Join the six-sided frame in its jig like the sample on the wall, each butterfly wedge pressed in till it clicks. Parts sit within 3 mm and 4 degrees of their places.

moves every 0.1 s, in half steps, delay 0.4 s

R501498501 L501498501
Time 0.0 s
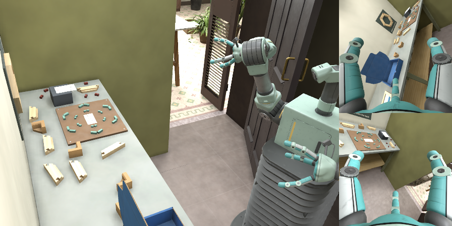C534 R570652618413533536538500592142t500418647i571541647m429541647e591613538 L611676452411515542545536582142t500582647i571459647m429459647e686728402

hold
R506500503503500497500
R510504504506498492500e492504500
R515508507512496486500e487506504
R520512509515496481500e481508507
R525514512520494475500e479510509
R531516512525492468500e474510511
R539520512529490461500e470512515
R546522511531488457500e467514518
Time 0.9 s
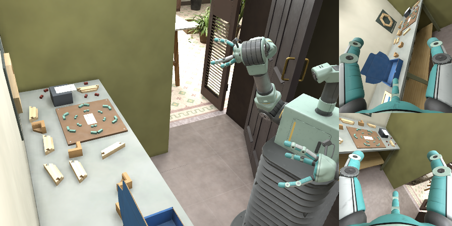C534 R571653619414535536537495593142t500418647i571541647m429541647e590613539 L611676452411515542545536582142t500582647i571459647m429459647e686728402

R554524510531484451500e464516520
R559524507531480446500e463520525
R568524505531478440500e461522526
R575522500530476436500e460522527
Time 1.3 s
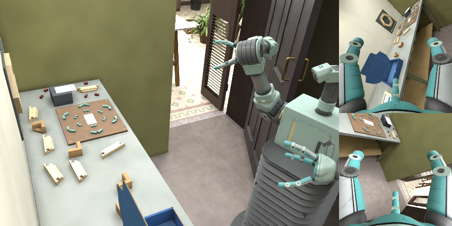C534 R576656620420545539531476592142t500418647i571541647m429541647e587614541 L611676452411515542545536582142t500582647i571459647m429459647e686728402

R581520495527472433500e458524529
R584516487524468430500e457526533
R588514480520466428500e455530534
R588508471515464428500e455532534
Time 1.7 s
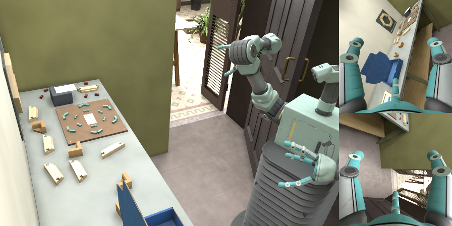C534 R586661622432561541509451587142t500418647i571541647m429541647e581616546 L611676452411515542545536582142t500582647i571459647m429459647e686728402

R589502463506464428500e458534537
R586496454499464429500e458534537
R583490446495462431500e461536537
R578484437490462435500e462536539
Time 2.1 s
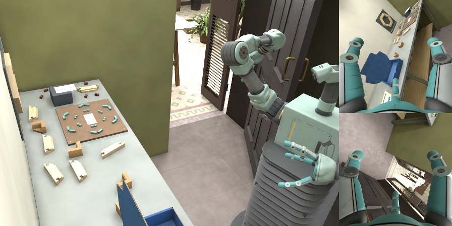C534 R601665620454578542471442576142t500418647i571541647m429541647e574620552 L611676452411515542545536582142t500582647i571459647m429459647e686728402

R571480430483464439500e465536539
R560476424477466444500e467536537
R549474421474470450500e469536537
R539472419471472455500e471536536
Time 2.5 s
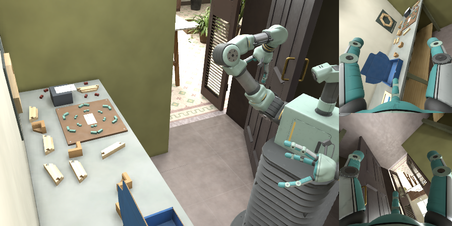C534 R619665610486592536430465562142t500418647i571541647m429541647e566627561 L611676452411515542545536582142t500582647i571459647m429459647e686728402

R529470420468474461500e475536535
R520472420468478467500e478534532
R514478413469492479500e485526531
R507490405478510494500e494512522
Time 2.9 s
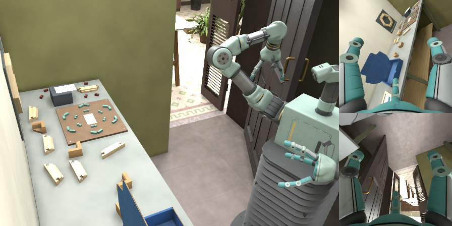C534 R629662598509596526413495550142t500418647i571541647m429541647e562631566 L611676452411515542545536582142t500582647i571459647m429459647e686728402

R501502408486526505500e501500516
R496510421491530511500e505494509
R495512436494530514500e506494506
R493510449495524513500e506494503
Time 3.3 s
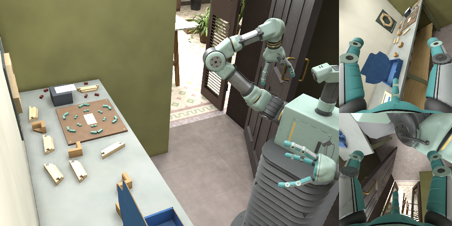C534 R633657583527596511410522537142t500418647i571541647m429541647e559637572 L611676452411515542545536582142t500582647i571459647m429459647e686728402

R494508462497520508500e504496502
R495504474498514507500e501498501
R498502486
hold
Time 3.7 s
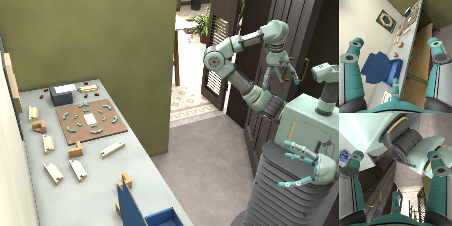C534 R633658568524597500415521549142t500418647i571541647m429541647e559636574 L611676452411515542545536582142t500582647i571459647m429459647e686728402

hold
hold
hold
hold
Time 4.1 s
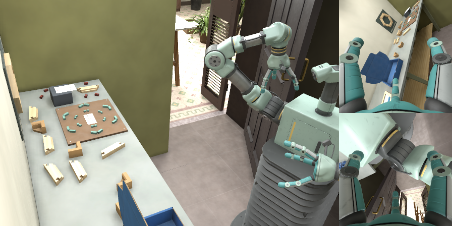C534 R631660562519598497420517557142t500418647i571541647m429541647e560635575 L611676452411515542545536582142t500582647i571459647m429459647e686728402

R503498503
R506498503
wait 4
R501498499
R499498493497500500500
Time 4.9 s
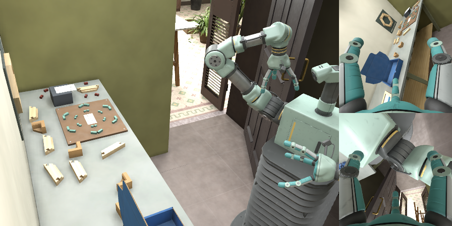C534 R631660562519598497420517557142t500418647i571541647m429541647e561635575 L611676452411515542545536582142t500582647i571459647m429459647e686728402

R495498483493498498500e493510507
R489496469490496498500e491514514
R483496453486492497500e490518518
R475498441483490497500e487522518
R464500430480490499500e485524522
R448504422477490505500e487528529
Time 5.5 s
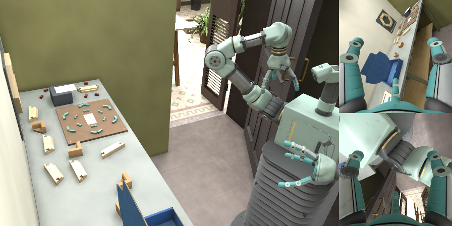C534 R631660560519598495419518556142t500418647i571541647m429541647e560635575 L611676452411515542545536582142t500582647i571459647m429459647e686728402

R433506418474490511500e488528534
R416510417474488516500e489530538
R402514420474488522500e492530544
R386522429478488529500e495532547
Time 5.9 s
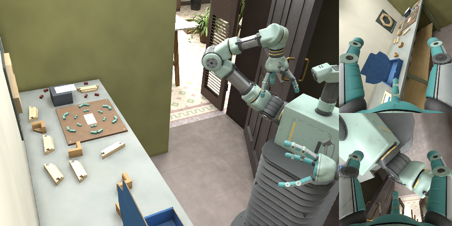C534 R625660548521597486417525549142t500418647i571541647m429541647e558639579 L611676452411515542545536582142t500582647i571459647m429459647e686728402

R371526440482488536500e497532549
R361528455486488541500e502530548
R352532469493488545500e503530550
R352536486499488545500e503532550
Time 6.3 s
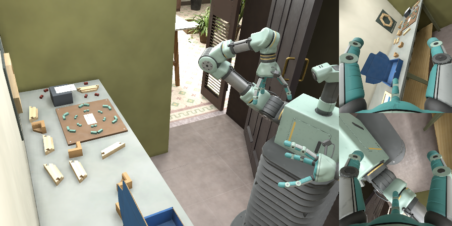C534 R612661535515596475412525540142t500418647i571541647m429541647e557643584 L611676452411515542545536582142t500582647i571459647m429459647e686728402

R350540502506488547500e503534547
R357542515512486544500e503534544
R363544528517486541500
R377544536522486537500
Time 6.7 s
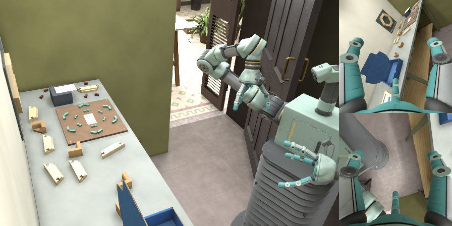C534 R588667525497594467406508532142t500418647i571541647m429541647e557649593 L611676452411515542545536582142t500582647i571459647m429459647e686728402

R389542542523488533500
R404540544525488529500
R420536543525490523500
R435532539524490519500
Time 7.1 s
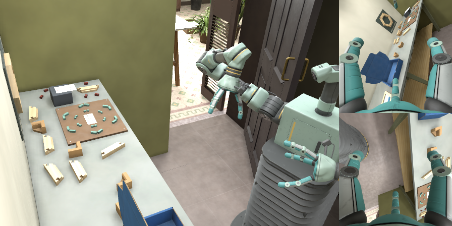C534 R558676527473592472405479522142t500418647i571541647m429541647e557656603 L611676452411515542545536582142t500582647i571459647m429459647e686728402

R451526533519492515500
R465518525514494512500
R480510516510496507500
R491504508
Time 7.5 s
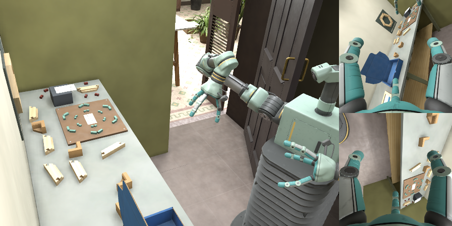C534 R542682534461590482408463512142t500418647i571541647m429541647e558660607 L611676452411515542545536582142t500582647i571459647m429459647e686728402

hold
hold
hold
hold
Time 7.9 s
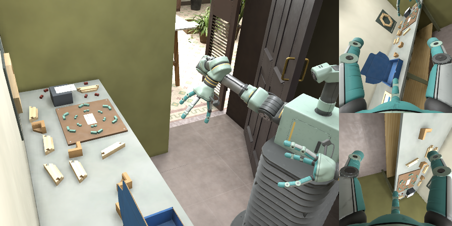C534 R534687539455589489411455504142t500418647i571541647m429541647e558663610 L611676452411515542545536582142t500582647i571459647m429459647e686728402

hold
R504494499
hold
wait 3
B500498501
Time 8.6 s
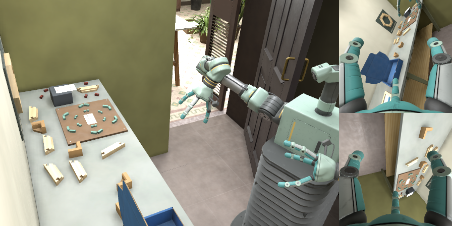C534 R534687540455589490411455503142t500418647i571541647m429541647e558663610 L611676452411515542545536582142t500582647i571459647m429459647e686728402

B500494502
B500488503
B500482504
B499477506
B499472507
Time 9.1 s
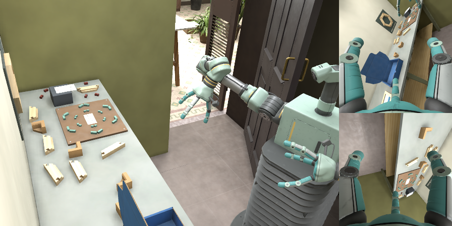C534 R534687539455589490411455503142t500418647i571541647m429541647e558663610 L611676452411515542545536582142t500582647i571459647m429459647e686728402

B499467509
B500461510
B500456512
B500452512
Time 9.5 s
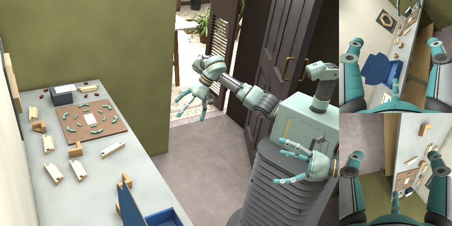C534 R529687543455589489411455502142t500418647i571541647m429541647e553663613 L607676457410515541544536582142t500582647i571459647m429459647e683728407

B500448513
B500444514
B499440516
B499437517
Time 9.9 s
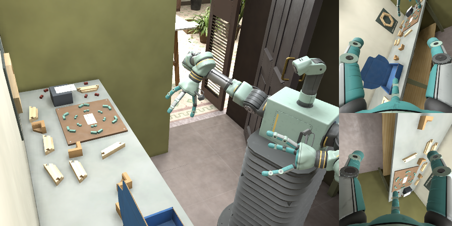C534 R518686550455589488411455499142t500418647i571541647m429541647e541663621 L598676467409515538541536584142t500582647i571459647m429459647e677728418

B500434518
B500431518
B500429518
B500427519
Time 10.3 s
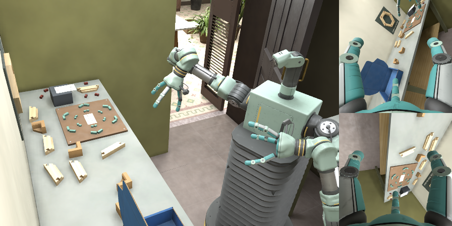C534 R499687562456589486411455495142t500418647i571541647m429541647e516663634 L583676482407515534537536585142t500582647i571459647m429459647e663728439

B500425520
B499424520
B499423520
B500423520
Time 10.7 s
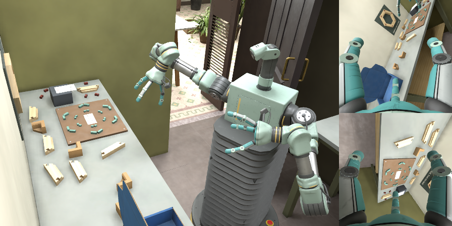C534 R480687572457589484411455491142t500418647i571541647m429541647e498663644 L568676496406515530533536587142t500582647i571459647m429459647e652728454

B500423520
B500424520
B500425520
B500426520
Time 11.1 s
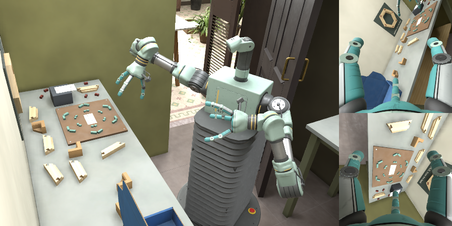C534 R457687584458589481412455486142t500418647i571541647m429541647e471663656 L549676513404515524528536589142t500582647i571459647m429459647e635728475

B500428519
B500430518
B500432517
B499435517
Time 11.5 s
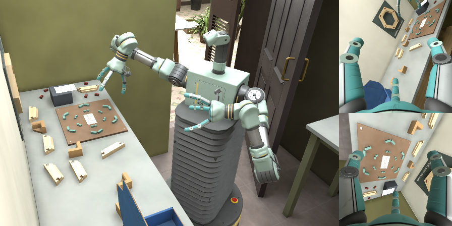C534 R433687593459589479413455481142t500418647i571541647m429541647e443663666 L529676528403515519523536590142t500582647i571459647m429459647e617728495

B499438516
B499442515
B500446514
B500450513
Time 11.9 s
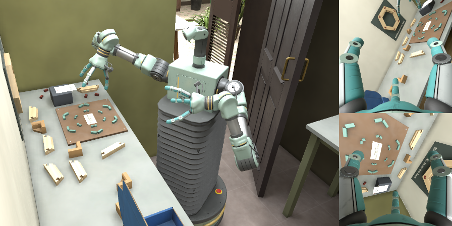C534 R411687601460589477414455477142t500418647i571541647m429541647e416663674 L509676541402515514519536591142t500582647i571459647m429459647e599728513

B500455512
B500459511
B500464510
B499469508
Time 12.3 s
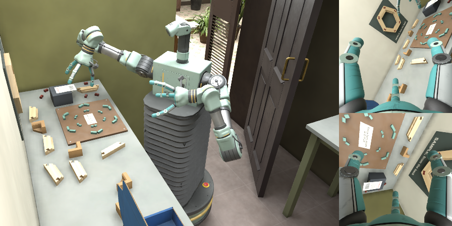C534 R392687607461589475415455473142t500418647i571541647m429541647e394663680 L493676551402515510515536592142t500582647i571459647m429459647e584728527

B499475506
B500480505
B500486504
B500491503
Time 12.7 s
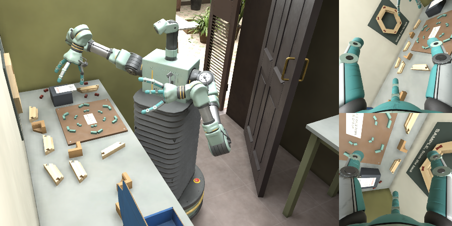C534 R379687610462589474416455470142t500418647i571541647m429541647e377663684 L482676557401515507512536592142t500582647i571459647m429459647e572728537

hold
hold
hold
hold
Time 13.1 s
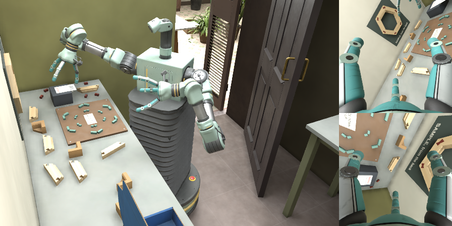C534 R373687612462589473416455469142t500418647i571541647m429541647e369662686 L476676560401515506511536593142t500582647i571459647m429459647e566728541

hold
hold
hold
hold
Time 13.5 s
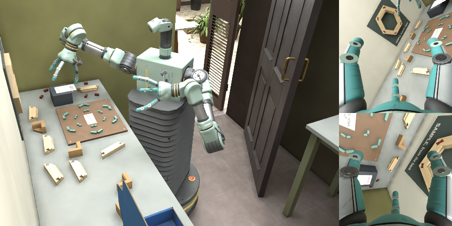C534 R373687611462589473416455469142t500418647i571541647m429541647e368663686 L477676560401515505511536593142t500582647i571459647m429459647e566728542

R497492500t500504500i497498500m503498500
R487492501t500512500i490494500m510494500
R467512503503500497500i490494500m510494500
R446542504506500494500t500510500i491495500m509495500
R426574507507502493500t500507500i491495500m509495500
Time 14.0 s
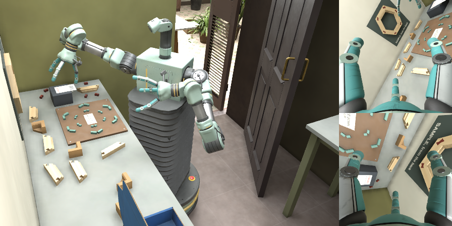C534 R372687612462589473416455469142t500418647i571541647m429541647e368663686 L476676560401515505511536593142t500582647i571459647m429459647e565728542

R415592506507502493500t500506500i491495500m509495500
R412598506507502496500t500505500i491495500m509495500
R412598506507502496500t500506500i491495500m509495500
R412598506510502493500t500507500i491495500m509495500
